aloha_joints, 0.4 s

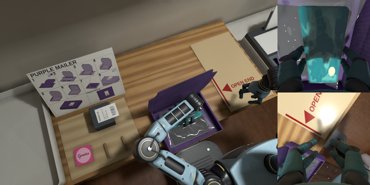R joints 145 55 -116 130 -54 88 35, 325 -173 161, 0 0 -100, -85 -53 0, 30, tips 19 -23 131, 19 23 131, -19 23 131, -19 -23 131. L joints 110 45 -107 122 -80 80 76, 385 129 32, 0 0 -100, 100 3 0, 92, tips 19 53 132, 19 -55 132, -19 -55 132, -19 53 132. Torso joints 548. Base. Camera 227 455 1030, 35 -14 -93, -38 -92 0
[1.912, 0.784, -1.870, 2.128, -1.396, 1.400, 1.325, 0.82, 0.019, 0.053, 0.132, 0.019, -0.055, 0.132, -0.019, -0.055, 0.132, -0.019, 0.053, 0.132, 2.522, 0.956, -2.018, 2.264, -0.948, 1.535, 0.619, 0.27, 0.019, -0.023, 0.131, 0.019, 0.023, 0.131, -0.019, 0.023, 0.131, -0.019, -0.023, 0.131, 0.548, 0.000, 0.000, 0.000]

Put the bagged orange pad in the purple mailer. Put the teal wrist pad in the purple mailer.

[1.896, 0.784, -1.881, 2.130, -1.418, 1.384, 1.328, 0.87, 0.019, 0.060, 0.131, 0.019, -0.059, 0.131, -0.019, -0.059, 0.131, -0.019, 0.059, 0.131, 2.521, 0.954, -2.019, 2.262, -0.948, 1.535, 0.618, 0.27, 0.019, -0.023, 0.131, 0.019, 0.023, 0.131, -0.019, 0.023, 0.131, -0.019, -0.023, 0.131, 0.548, 0.000, 0.000, 0.000]
